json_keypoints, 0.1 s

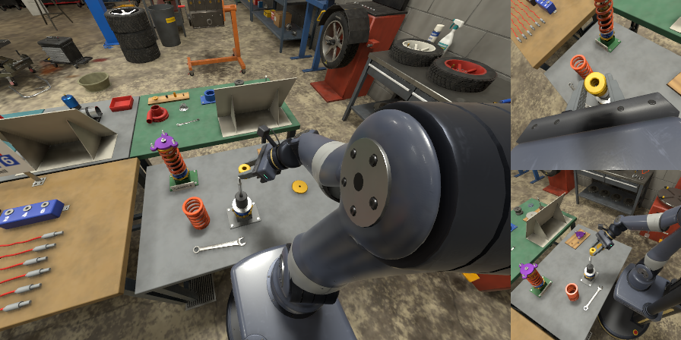R 378 65 333, 40 63 -67, 84 -54 0, 37. Base. Head -16 52. Camera 12 133 801, 60 -17 -78, -27 -96 0
{"arm": {"points": [329.6, -10.3, 412.9, 353.9, 80.2, 332.6, 402.0, 49.5, 332.9]}, "base": [0.0, 0.0, 0.000], "head": [-0.272, 0.902]}

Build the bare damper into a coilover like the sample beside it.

{"arm": {"points": [337.2, 5.9, 406.9, 361.2, 96.0, 327.4, 403.6, 71.4, 327.5]}}
